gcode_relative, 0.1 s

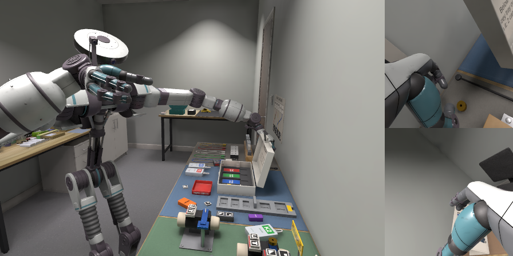R 669 -311 594, 87 46 -18, 44 -89 -13, 119, tips 21 -14 152, 30 130 154, 6 130 155. L 586 883 80, 0 0 -100, -99 11 0, 22, tips 24 -29 133, 25 -88 136, 9 -54 93. Base. Camera 1140 -712 626, -58 78 -22, 80 60 0

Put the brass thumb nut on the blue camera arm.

T2 G91 G1 X-0.1 Y-0.1 Z-15.5 A0.0 B0.0 C0.0 S21.8
